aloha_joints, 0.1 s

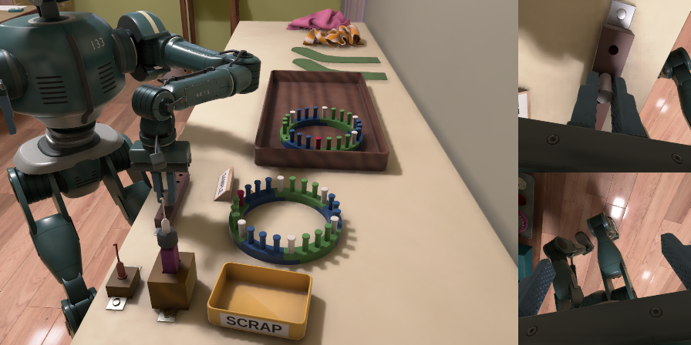R joints 121 66 -82 127 -57 110 -96, 294 -252 227, 0 0 -100, -28 -96 0, 110. L joints 86 18 -84 94 87 -96 32, 444 23 47, 0 0 -100, -69 -73 0, 14. Torso joints 330. Base. Camera 1136 -317 554, -65 56 -52, 65 76 0
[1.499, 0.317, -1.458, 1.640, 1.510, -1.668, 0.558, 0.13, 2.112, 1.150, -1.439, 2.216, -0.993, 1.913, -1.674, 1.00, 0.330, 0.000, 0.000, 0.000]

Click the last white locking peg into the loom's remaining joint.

[1.540, 0.313, -1.433, 1.635, 1.550, -1.702, 0.560, 0.00, 2.111, 1.150, -1.439, 2.217, -0.994, 1.912, -1.674, 1.00, 0.331, 0.000, 0.000, 0.000]
